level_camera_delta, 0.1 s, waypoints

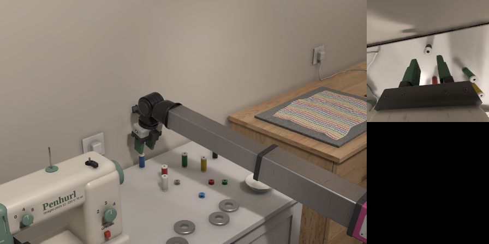R -146 803 1589, -19 96 21, 74 0 68, 39. Camera 899, 0 41 91, 100 1 0

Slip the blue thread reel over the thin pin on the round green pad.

R497526507500500500500
